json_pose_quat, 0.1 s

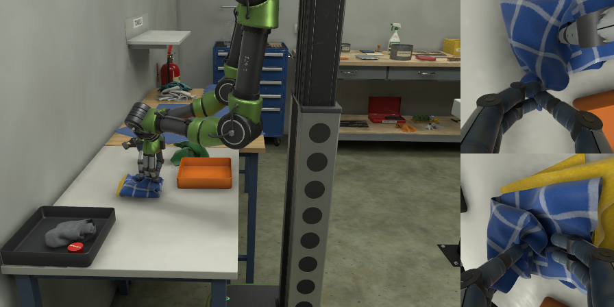R 460 -90 42, 0 54 -84, 0 -84 -54, 35, tips 0 -27 145, 12 25 147, -12 25 147. L 401 -13 81, 0 1 -100, -34 -94 -1, 0, tips 0 6 144, 12 -5 146, -12 -6 146. Base. Camera 141 1305 686, 0 -93 -37, -100 -1 1
{"right": {"position": [0.460, -0.090, 0.042], "rotation": [0.284, -0.959, -0.002, -0.002], "gripper": 0.035, "thumb": [0.000, -0.027, 0.145], "index": [0.012, 0.025, 0.147], "middle": [-0.012, 0.025, 0.147]}, "left": {"position": [0.401, -0.013, 0.081], "rotation": [0.003, -0.985, 0.174, 0.000], "gripper": 0.000, "thumb": [0.000, 0.006, 0.144], "index": [0.012, -0.005, 0.146], "middle": [-0.012, -0.006, 0.146]}, "base": [0.000, 0.000, 0.000]}

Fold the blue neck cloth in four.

{"right": {"gripper": 0.026, "thumb": [0.000, -0.022, 0.145], "index": [0.012, 0.019, 0.147], "middle": [-0.012, 0.019, 0.147]}, "left": {"thumb": [0.000, -0.013, 0.134], "index": [0.012, 0.010, 0.139], "middle": [-0.012, 0.008, 0.139]}}
